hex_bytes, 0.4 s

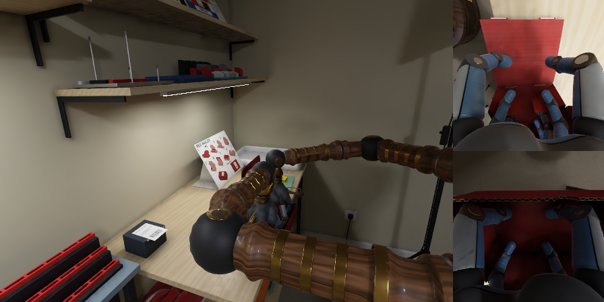R 188 618 981, 0 100 0, -95 0 -32, 96, tips 0 -57 179, 58 0 178, 0 58 179, -57 0 179. L 93 592 798, -6 99 10, -95 -3 -32, 94, tips 0 58 179, 58 0 179, 1 -56 179, -57 1 179. Base. Camera 1439, -1 29 96, 100 4 0

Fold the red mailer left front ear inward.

7FC7F98028008008008258008008008008008008008008008008008006CC6A78458658417FF8158008008008008008007F37F07FE7F67FB7F3800800800
